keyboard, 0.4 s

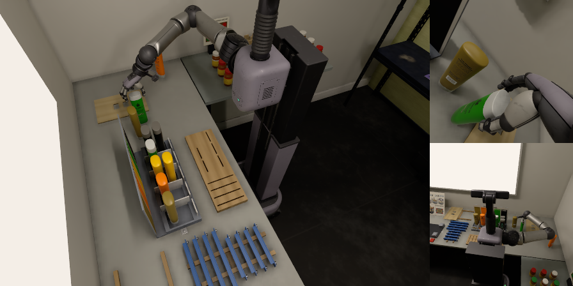R -340 808 861, 1 100 0, -92 1 -40, 62, tips 13 2 105, 20 77 106, 5 77 106, -8 34 55. Base. Camera 955, 1 80 60, 100 -1 0

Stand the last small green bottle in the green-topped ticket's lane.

> f1 x1 thumb 0 2 0 index 0 -1 0 middle 0 -2 0
